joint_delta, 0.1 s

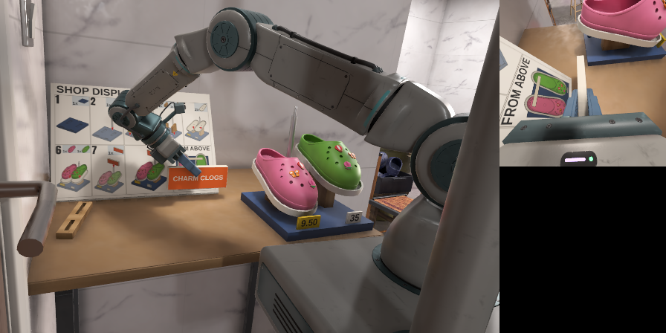R joints -36 65 -4 59 144 -86 133, 623 217 885, 4 -74 -67, -100 -6 0, 15. Torso joints 525. Camera -249 419 1159, 89 -36 -27, -35 -93 11

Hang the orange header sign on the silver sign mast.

R514450498530492493477485
